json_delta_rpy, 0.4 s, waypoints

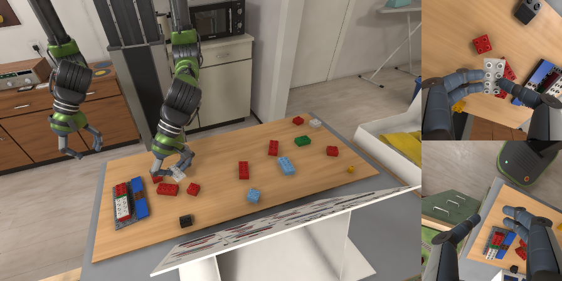R 396 -144 123, 0 0 -100, -63 78 0, 37, tips 0 -28 146, 12 26 146, -12 27 147. L 512 137 82, 1 -2 -100, 55 -83 2, 21, tips 0 19 129, 12 -19 130, -12 -19 131. Camera 941 230 547, -76 4 -64, 13 99 -9

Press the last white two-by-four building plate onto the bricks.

{"right": {"position": {"x": -0.1, "y": 0.0, "z": 0.1}, "thumb": {"thumb_x": 0.0, "thumb_y": 0.0, "thumb_z": 0.1}, "index": {"index_x": 0.0, "index_y": -0.3, "index_z": 0.1}, "middle": {"middle_x": 0.0, "middle_y": -0.2, "middle_z": 0.3}}, "left": {"position": {"x": -1.9, "y": -135.9, "z": -6.5}, "rotation": {"roll": -0.5, "pitch": -0.4, "yaw": -13.4}, "grip": 0.05, "thumb": {"thumb_x": 0.0, "thumb_y": -4.8, "thumb_z": -2.1}, "index": {"index_x": 0.0, "index_y": 4.0, "index_z": -1.5}, "middle": {"middle_x": 0.0, "middle_y": 4.0, "middle_z": -1.5}}}
